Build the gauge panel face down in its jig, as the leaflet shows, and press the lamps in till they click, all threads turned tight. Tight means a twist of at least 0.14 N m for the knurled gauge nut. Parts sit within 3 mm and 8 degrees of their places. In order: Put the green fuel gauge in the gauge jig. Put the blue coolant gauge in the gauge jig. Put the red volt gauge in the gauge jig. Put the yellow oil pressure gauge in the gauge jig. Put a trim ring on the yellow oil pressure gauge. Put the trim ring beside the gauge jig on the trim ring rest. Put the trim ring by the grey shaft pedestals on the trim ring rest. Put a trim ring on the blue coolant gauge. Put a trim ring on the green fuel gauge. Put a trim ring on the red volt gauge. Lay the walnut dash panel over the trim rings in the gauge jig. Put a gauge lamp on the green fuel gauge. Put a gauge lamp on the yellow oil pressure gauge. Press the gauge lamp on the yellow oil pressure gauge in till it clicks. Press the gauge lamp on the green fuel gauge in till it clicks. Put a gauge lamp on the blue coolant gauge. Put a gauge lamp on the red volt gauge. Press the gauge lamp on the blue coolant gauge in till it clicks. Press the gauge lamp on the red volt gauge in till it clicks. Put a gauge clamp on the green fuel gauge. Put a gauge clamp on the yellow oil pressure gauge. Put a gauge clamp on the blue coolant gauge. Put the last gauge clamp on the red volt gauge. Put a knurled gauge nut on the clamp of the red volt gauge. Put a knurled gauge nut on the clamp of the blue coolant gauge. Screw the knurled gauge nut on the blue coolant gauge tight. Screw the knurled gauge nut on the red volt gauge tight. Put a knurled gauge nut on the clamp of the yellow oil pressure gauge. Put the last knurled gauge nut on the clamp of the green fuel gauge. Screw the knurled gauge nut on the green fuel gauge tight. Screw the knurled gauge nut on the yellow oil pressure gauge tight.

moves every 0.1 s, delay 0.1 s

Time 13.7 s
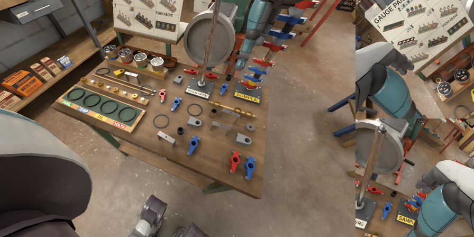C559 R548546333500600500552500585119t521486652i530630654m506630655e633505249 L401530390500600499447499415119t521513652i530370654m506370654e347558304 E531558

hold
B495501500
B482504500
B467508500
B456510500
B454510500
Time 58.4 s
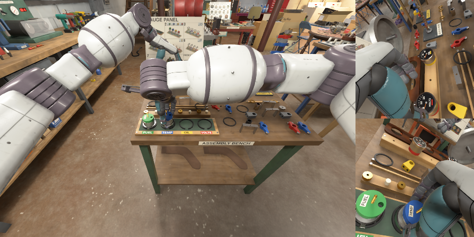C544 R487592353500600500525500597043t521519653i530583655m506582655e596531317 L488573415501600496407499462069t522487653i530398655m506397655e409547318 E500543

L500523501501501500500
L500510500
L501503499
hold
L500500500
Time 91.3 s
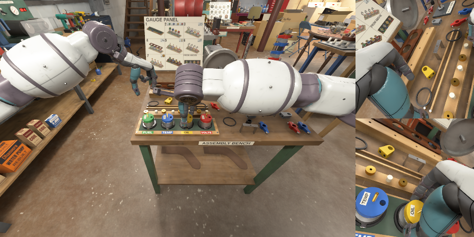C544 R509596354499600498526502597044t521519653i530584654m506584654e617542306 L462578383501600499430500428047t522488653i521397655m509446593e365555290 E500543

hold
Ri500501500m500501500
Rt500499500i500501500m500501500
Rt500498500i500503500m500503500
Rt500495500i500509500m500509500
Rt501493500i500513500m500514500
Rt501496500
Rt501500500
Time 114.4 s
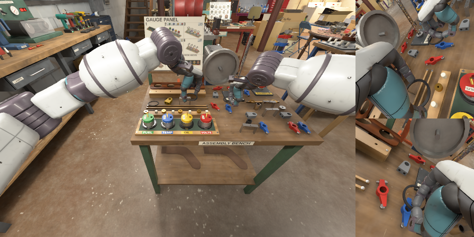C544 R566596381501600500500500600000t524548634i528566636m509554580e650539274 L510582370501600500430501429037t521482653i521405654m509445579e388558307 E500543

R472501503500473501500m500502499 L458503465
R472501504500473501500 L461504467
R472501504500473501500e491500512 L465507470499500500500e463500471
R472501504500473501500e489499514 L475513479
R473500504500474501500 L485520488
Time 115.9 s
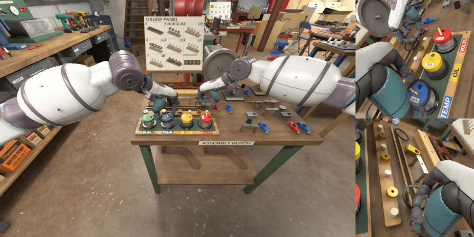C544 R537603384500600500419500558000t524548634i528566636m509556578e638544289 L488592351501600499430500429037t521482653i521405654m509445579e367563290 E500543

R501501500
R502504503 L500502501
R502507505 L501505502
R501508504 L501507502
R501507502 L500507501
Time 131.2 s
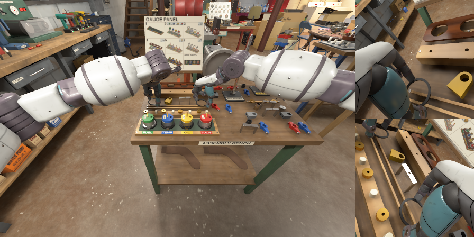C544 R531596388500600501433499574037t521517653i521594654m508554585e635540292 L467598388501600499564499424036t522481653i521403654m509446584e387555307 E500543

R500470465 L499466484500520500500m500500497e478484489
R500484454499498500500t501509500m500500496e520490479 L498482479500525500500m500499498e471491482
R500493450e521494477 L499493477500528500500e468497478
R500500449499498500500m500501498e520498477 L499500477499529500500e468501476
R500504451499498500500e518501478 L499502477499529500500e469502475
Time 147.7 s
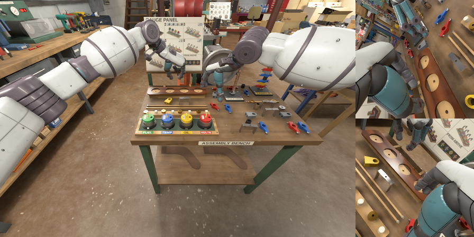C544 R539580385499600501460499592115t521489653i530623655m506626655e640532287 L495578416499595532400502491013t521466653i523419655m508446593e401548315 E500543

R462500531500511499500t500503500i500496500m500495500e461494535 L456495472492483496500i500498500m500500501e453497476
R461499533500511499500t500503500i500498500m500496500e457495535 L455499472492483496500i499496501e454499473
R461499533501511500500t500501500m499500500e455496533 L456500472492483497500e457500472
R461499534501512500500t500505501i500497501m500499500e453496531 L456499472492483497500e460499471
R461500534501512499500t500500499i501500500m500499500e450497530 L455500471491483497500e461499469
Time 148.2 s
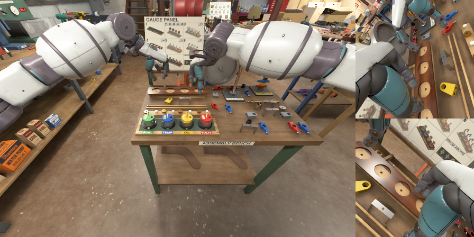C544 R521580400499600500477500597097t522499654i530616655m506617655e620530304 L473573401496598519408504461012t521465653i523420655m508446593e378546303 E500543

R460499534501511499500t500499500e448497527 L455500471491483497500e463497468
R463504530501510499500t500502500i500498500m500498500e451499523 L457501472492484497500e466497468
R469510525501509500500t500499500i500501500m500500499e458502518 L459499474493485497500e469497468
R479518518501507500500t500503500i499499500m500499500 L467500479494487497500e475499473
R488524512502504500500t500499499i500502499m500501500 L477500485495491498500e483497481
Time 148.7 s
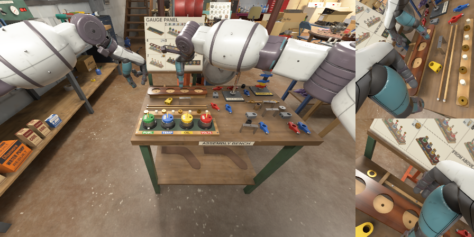C544 R501583417500600499498501600094t522501654i530615655m506616654e592531318 L449573384499600503425501433012t521465653i523420655m508446593e357545283 E500543

R495525506t499500500i500500499m500499501 L487501491496495500500e492497491
R500523502i500501500m500501500
R501513501t500499500m500500499
R500506500500500500500m500500499 L500500501500500500500
L500500500
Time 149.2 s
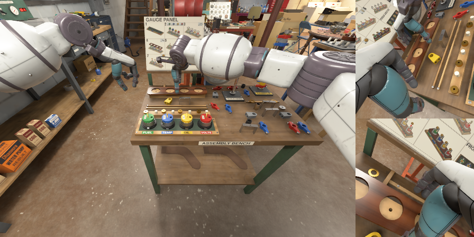C544 R498593419500600501500499600095t521500654i530616655m506616654e590535319 L444573381500600499430499429012t521465653i523420655m508446593e354544281 E500543

Rm500500501
hold
hold
R501506499500499500500
R500512497500498500500
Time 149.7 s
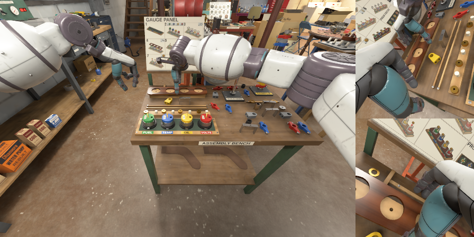C544 R498593419500600501500499600095t521500653i530616655m506616655e590535319 L444573381500600499430499429012t521465653i523420655m508446593e354544281 E500543

R500515497
R500512499
R501507500
hold
R500500500
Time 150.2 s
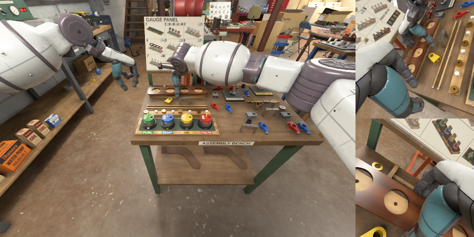C544 R498598418500600500498500600095t521500653i530616655m506616655e591538319 L444573381500600499430499429012t521465653i523420655m508446593e354544281 E500543

Rt500501500i500499500m500499500
Rt500504500i500495500m500495500
Rt500508500i500492500m500492500
Rt500510500i500490500m500490500
Rt500504500i500496500m500495500
Rt500499500i500501500m500500499
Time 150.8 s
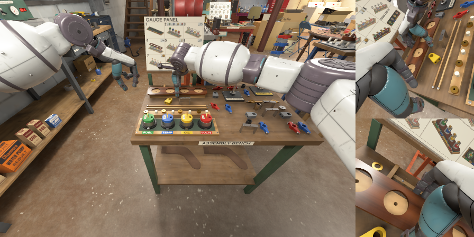C544 R498598418500600500498500600082t522506653i530608655m506608655e590538319 L444573381500600499430499429012t521465653i523420655m508446593e354544281 E500543

Rt500508500i500496500m500498499
Rt500517500i500490500m500495499
R500498500t501523499i500486499m500493499
R500488500t501521499e502492499
R500476498t501522499i500485500m500491500e503486499
R500464491e506481498
R500461481e512480495
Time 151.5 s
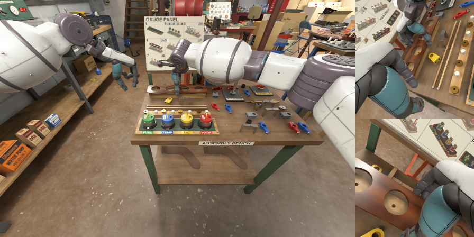C544 R498592417500600501498499600079t521508653i530607655m506607654e592534318 L444573381500600499430499429012t521465653i523420655m508446593e354544281 E500543

R500469467m500492499e518484493
R500483455e524488490
R501496448e526494489 L500500500
R500499447499501500500e522495490
R499501446e519498491
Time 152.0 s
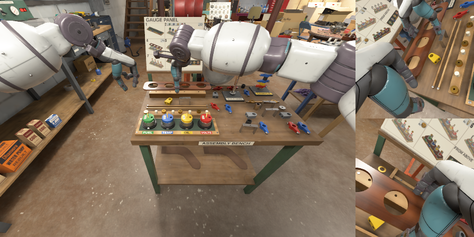C544 R498581400500600502498498600079t521508653i530606655m506607655e601528315 L444573381500600499430499429012t521465653i523420655m508446593e354544281 E500543

R499500446e518498491
R500501446e518499491
R500501447e515498492
R500501448e513498493
R500502450e508500495
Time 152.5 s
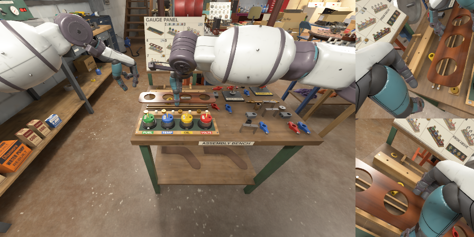C544 R498581369499600502499498600079t521508653i530606655m506607655e612527309 L444573381500600499430499429012t521465653i523420655m508446593e354544281 E500543

R500505459498501500500e505502497
R499508470e504501498
R499512482
R500515490
R500517496
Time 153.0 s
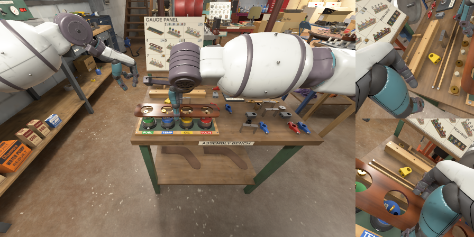C544 R498585353499600501500499600079t521508653i530606655m506607655e614529308 L444573381500600499430499429012t521465653i523420655m508446593e354544281 E500543

R500514499
R500508500
hold
hold
hold
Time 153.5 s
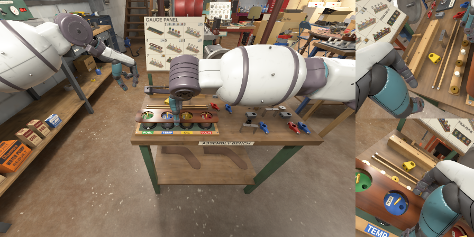C544 R498590352499600500500500600079t521508653i530606655m506607655e614532308 L444573381500600499430499429012t521465653i523420655m508446593e354544281 E500543

R500501501500500499500
R499502501
R499502501501500499500
hold
hold
hold
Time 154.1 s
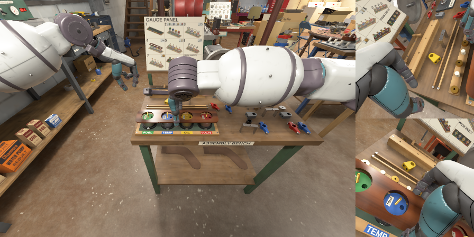C544 R498591353501600501500499600079t521508653i530606655m506607655e614532308 L444573381500600499430499429012t521465653i523420655m508446593e354544281 E500543

R500501500
R500503500499501500500
R500504500
R500505500
R500505500
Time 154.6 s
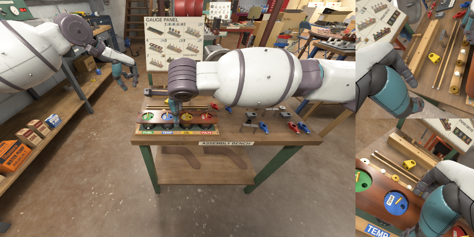C544 R498592353501600500501500600079t521508653i530606655m506607655e613533308 L444573381500600499430499429012t521465653i523420655m508446593e354544281 E500543

R500505500
R500505500
R500505500
R500505500t502523499i499486499e501500500
R500505500e501499500
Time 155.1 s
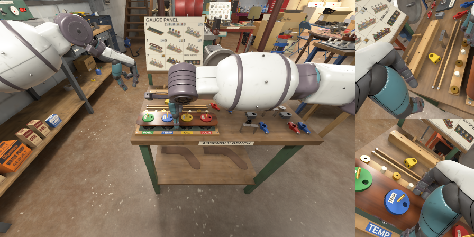C544 R498595353501600500501500600079t521508653i530606655m506607655e613534308 L444573381500600499430499429012t521465653i523420655m508446593e354544281 E500543

R500505500
R500505500
R500505500
R500505500
R500505500
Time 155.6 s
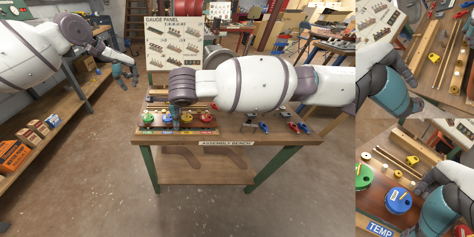C544 R498598353501600500501500600078t522508654i529606655m506607655e613535308 L444573381500600499430499429012t521465653i523420655m508446593e354544281 E500543

R500505500
R500505500
R500505500
R500504500
hold
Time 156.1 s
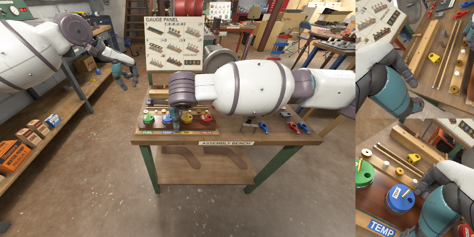C544 R498600353501600500501500600078t522508654i529606655m506607655e613537309 L444573381500600499430499429012t521465653i523420655m508446593e354544281 E500543

R500500500
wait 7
Rt501513500i500492500m500496500
Rt500501500i500499500m500499500
Rt500499500i500501500m500501500
hold
Rt501500500i500501500m500501500
Rt500499500i500501500m500501500
Rt500496500i500505500m500505500
Rt500494500i500507500m500506500
Rt500496500i500505500
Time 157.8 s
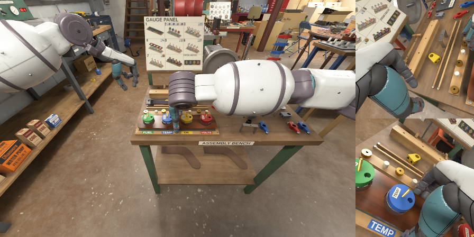C544 R498600353501600500501500600088t522503653i530611655m506611655e613537308 L444573381500600499430499429012t521465653i523420655m508446593e354544281 E500543

Rt500499500
R500495500 L505500498500498500500
R500484500 L514500495501495499500
R506475500 L526500491502491499500
R517473499 L538499488502486499500
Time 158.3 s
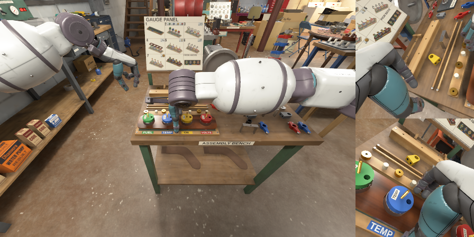C544 R499596352501600500501500600094t522500653i530615655m506614655e614534308 L448573380501600500434500425012t521465653i523420655m508446593e355545281 E500543

R524479500e522487486 L544501486503484499500
R524489500e522492486 L545506486503484498500
R517498500e516498489 L536514488502486498500e512504513
R508501500 L525521492501490499500e509507509
R501500501500500500500 L514524496501495499500e504510503
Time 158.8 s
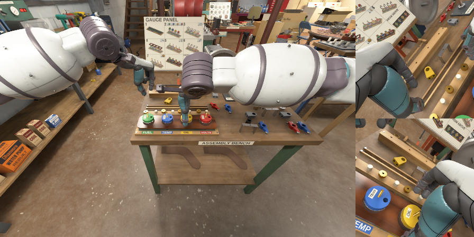C544 R508589352500600500501500600094t522500653i530615655m506614655e622531303 L467576374502600503454504411012t521465653i523420655m508446593e359546287 E500543

R499500500 L507529498501498500500e502513500
L502531499500499500500e499514497
L501530500e499513497
L500528500e499513496
L500523500e500511497
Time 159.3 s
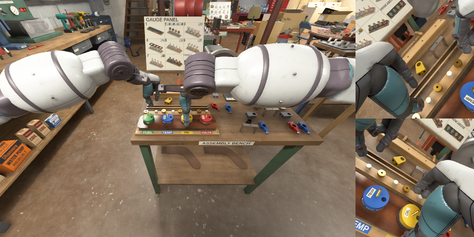C544 R508588352500600500501500600094t522500653i530615655m506614655e623531302 L471590372502600504459504409012t521465653i523420655m508446593e361552288 E500543

L500516500e498506497
L500508500e499503499
hold
hold
hold
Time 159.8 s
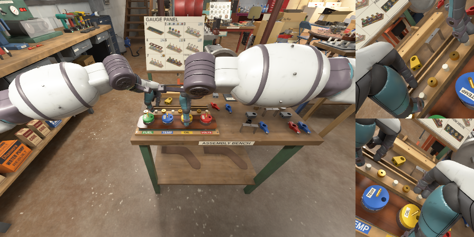C544 R508588352500600500501500600094t522500653i530615655m506614655e623531302 L471597372502600504458505409012t521465653i523420655m508446593e361555287 E500543

Rt499499500i499502500m500495499
Rt500495500i497507500m500477491
Rt500490499i494511499m501450469
Rt500488499i493511498m502450451
Ri495507498m504469451
Ri498503499m502490471
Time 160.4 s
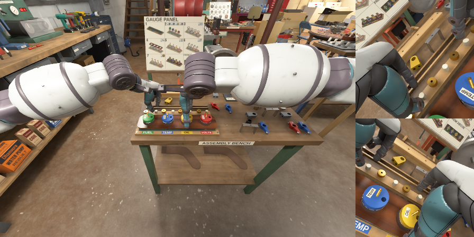C544 R508588352500600500501500600084t521489652i523628653m508559613e623531302 L471597372502600504458505409012t521465653i523420655m508446593e361555287 E500543

Rt500499500
Rm500499497
hold
Rm500500499
hold
R500500501500499500500t500503501i500490502
R501500502500498500500t500506501i500486502
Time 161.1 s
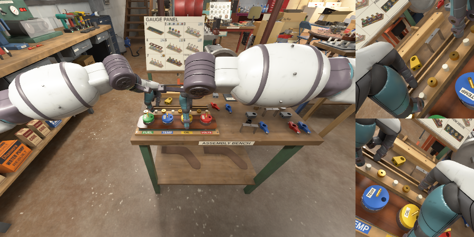C544 R508588352500600500501500600085t521487652i522629653m509554593e623531302 L471597372502600504458505409012t521465653i523420655m508446593e361555287 E500543

R502500504500497500500t500509501i500486501
R502500504500496500500t500510500i500489500
R501500504501496500500t500510500i500490500
R501500504501497501500t500510500i500490500
R502500504500496501500t500510500i500489500
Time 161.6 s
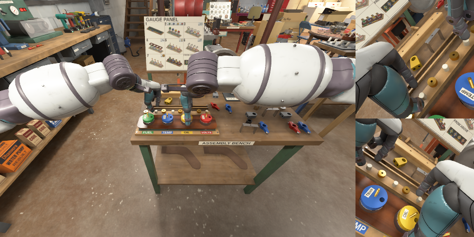C544 R509588354501600501495499600062t521500653i522609655m509554593e624531301 L471597372502600504458505409012t521465653i523420655m508446593e361555287 E500543

R502500505500495500500t500511500i500489500
R502500506501495500500t500511500i500489500
R502500507501494500500t500511500i501490500
R503500508500493501500t500511500i501489500
R503500508500493501500t500510500i501489500e508498494
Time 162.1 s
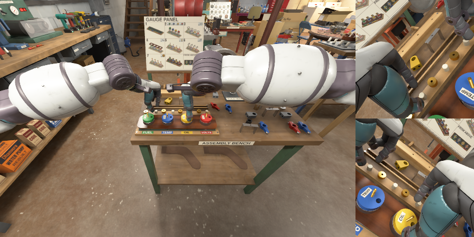C544 R510588357500600502487498599037t521516653i522592655m509554593e627532299 L471597372502600504458505409012t521465653i523420655m508446593e361555287 E500543

R504500508501493500500t500510500i500495500
R503499507501493500500t500510500i500496500
R502500508501493501500t500510500
R503500508501493501500t501503499i501493499m500500499
R504501508501493500500t500499500i500499500m499500500
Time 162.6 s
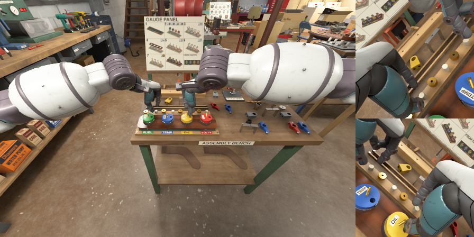C544 R512588362499600503473497596014t521533653i523581655m509554593e630532296 L471597372502600504458505409012t521465653i523420655m508446593e361555287 E500543

R503500508501493500500t500502500m500500501
R503500509501492501500t500505499i500497499m500500499
R503500509500492501500t501513497i502488497m500500496
R503500508500493501500t500501500i500501500m500500501
R503500508501493500500t500502500i500499500m500500501
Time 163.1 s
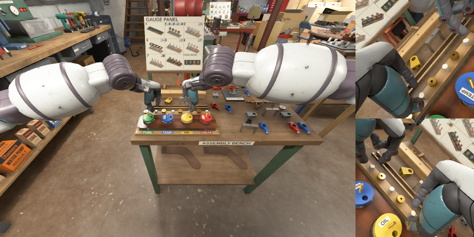C544 R513588366498600503460496591003t522540651i524572653m508554590e632533294 L471597372502600504458505409012t521465653i523420655m508446593e361555287 E500543

R503501508501494500500t499495502i499508502m500500502
R503502507501494500500
R502503505500495501500e502499498
R502503505500495501500
R502502506501495500500
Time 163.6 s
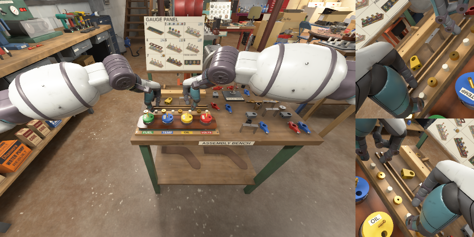C544 R514589369498600504451495587011t521536653i523580655m508554593e634533293 L471597372502600504458505409012t521465653i523420655m508446593e361555287 E500543

R502503506501495500500
R502504505500496500500
R501504503500497500500
R501505502500498500500
R500505501
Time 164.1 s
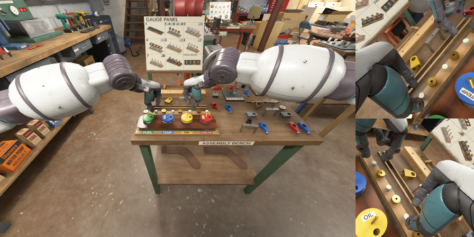C544 R515591372497600505444495583012t521535653i523580655m508554593e634534293 L471597372502600504458505409012t521465653i523420655m508446593e361555287 E500543

R500505501
R500505500
R500506500
R500506500500499500500
R500505500
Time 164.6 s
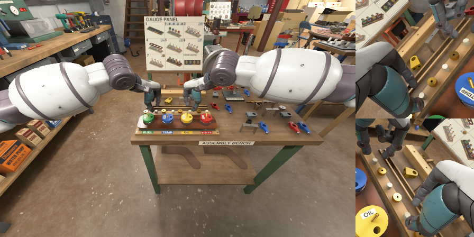C544 R515594372497600505443495582012t521535653i523580655m508554593e634536293 L471597372502600504458505409012t521465653i523420655m508446593e361555287 E500543

hold
hold
hold
R500505501 L501506500
R500510501 L503512500500500499500
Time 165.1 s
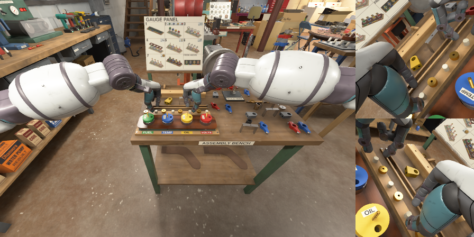C544 R515595372497600505443495582012t521535653i523580655m508554593e634536293 L471597372502600504458505409012t521465653i523420655m508446593e361555287 E500543

R500513501500500501500 L503514500
R500511501e501502499 L501512500
R500507500
L499502499
hold
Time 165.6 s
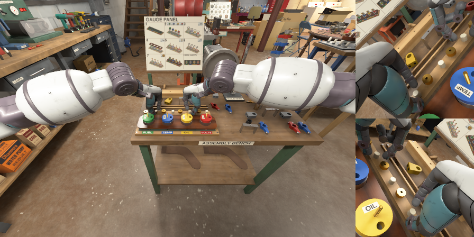C544 R515600373496600505443494582012t521535653i523580655m508554593e634538293 L472603372503600504459505409012t521465653i523420655m508446593e361558286 E500543

Rt500504500i500498500 Lt500498500i500502500
Rt500507500i500495500 Lt500494500i501505500
Li501506500
Rt500506500i500495500 Lt500495500i501506500
Rt500505500i501495500 Lt500496500i500505500
